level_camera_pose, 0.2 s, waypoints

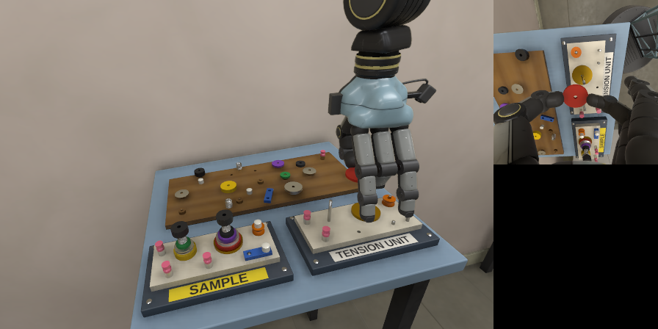R 183 273 412, 0 100 0, 9 0 -100, 37, tips 0 -32 158, 30 95 176, 0 28 160, -30 95 176. Base. Camera 382, -4 50 87, 100 8 0
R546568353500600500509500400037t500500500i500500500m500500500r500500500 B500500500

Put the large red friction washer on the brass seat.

R550571350500600499509499400022t500505498m500492497
